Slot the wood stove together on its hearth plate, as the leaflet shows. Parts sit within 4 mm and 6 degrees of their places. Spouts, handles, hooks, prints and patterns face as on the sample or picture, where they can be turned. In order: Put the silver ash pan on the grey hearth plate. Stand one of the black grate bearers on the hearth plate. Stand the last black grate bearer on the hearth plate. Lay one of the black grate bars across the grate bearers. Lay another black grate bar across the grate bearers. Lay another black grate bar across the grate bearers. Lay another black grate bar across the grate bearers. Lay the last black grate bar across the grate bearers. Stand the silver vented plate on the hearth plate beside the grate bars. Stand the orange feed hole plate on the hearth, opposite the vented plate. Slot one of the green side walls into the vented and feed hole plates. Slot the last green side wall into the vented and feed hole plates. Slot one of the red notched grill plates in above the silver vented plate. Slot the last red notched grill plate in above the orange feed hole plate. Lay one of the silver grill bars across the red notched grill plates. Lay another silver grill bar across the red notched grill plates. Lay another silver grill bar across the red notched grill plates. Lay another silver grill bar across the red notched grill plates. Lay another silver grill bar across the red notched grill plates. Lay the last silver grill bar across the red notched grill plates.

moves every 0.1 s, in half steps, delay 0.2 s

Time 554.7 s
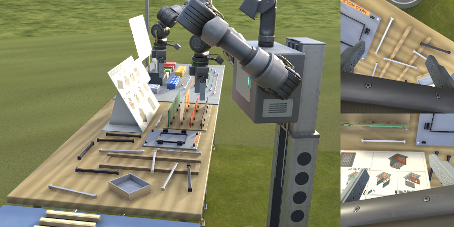C518 R491613756500600500511500401110e540529791 L533613655500600500511500401110e524529595

hold
R500496500 L500498500
R500490500e500490500 L500490500e500490500
R500480500e500480500 L500480500e500480500
R500470500e500468500 L502468500e500468500
R502460500e500460500 L502460498e500460500
R502450498e500454500 L500450498e502452498
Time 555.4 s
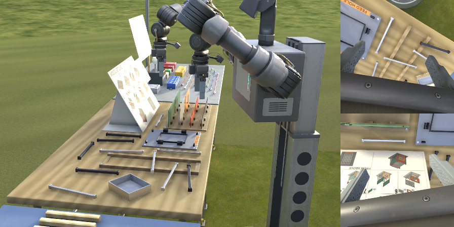C518 R491611756500600500511500401110e540527791 L533611655500600500511500401110e524527595

R500442498e502450498 L500444500e504448498
R500446500e502450498 L500446500e504450498
R500452500e502452500 L500452500e502454500
R500456500e500456500 L500456500e500456500
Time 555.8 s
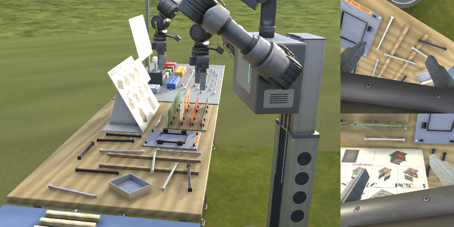C518 R491601756500600500511500401110e541518791 L533601655500600500511500401110e525518595

R500458500e500458500 L500458500e498458502
R500458500e500458500 L500458500e500458500
R500458500e500458500 L502458500e500458500
R500458500e500458500 L502458500e500458500
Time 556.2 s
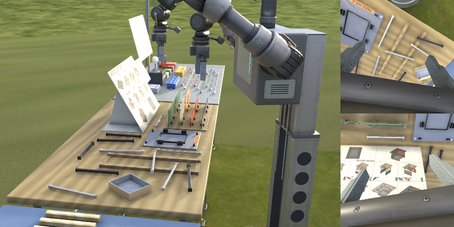C518 R491592756500600500511500401110e541509791 L533592655500600500511500401110e525509595

R502456500e500456500 L500456500e500456500
R502458498e500456500 L500458500e498458500
R500454500e500456500 L500456500e500456500
R500456500e498458500 L500458500e500456500
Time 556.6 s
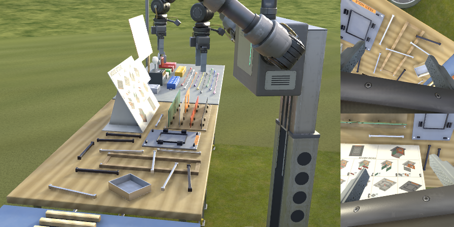C518 R491583756500600500511500401110e541501791 L533583655500600500511500401110e525500595

R500456500e500456500 L500456500e500456500
R500460498e498456500 L500458500e498458500
R500456500e500456500 L502454498e500456500
R500456500e500456500 L500456498e500456500
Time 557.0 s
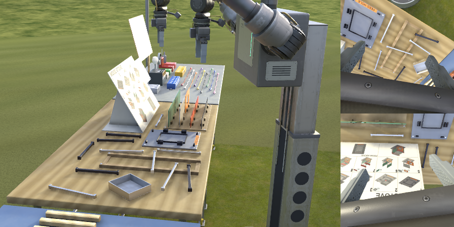C518 R491575756500600500511500401110e541492791 L533575655500600500511500401110e525492595

R500454500e500456500 L500454500e500454500
R502456500e500456500 L500456500e500456500
R502456500e500456500 L500456500e500456500
R500456500e500456500 L500458500e500458500
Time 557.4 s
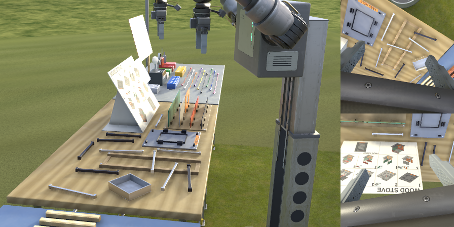C518 R491566756500600500511500401110e541483791 L533566655500600500511500401110e525483595

R500458498e498458500 L502458500e498458500
R500464498e496460502 L502464500e496460502
R500474500e496468502 L500474500e494468502
R500484500e498480502 L500484500e496480502
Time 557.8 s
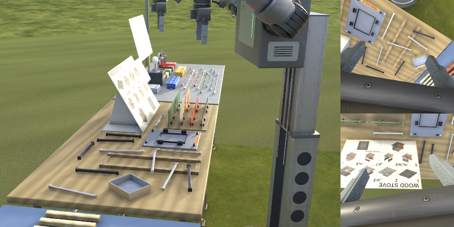C518 R491557756500600500511500401110e541474791 L533557655500600500511500401110e525474595

hold
hold
R500498500
L500498498
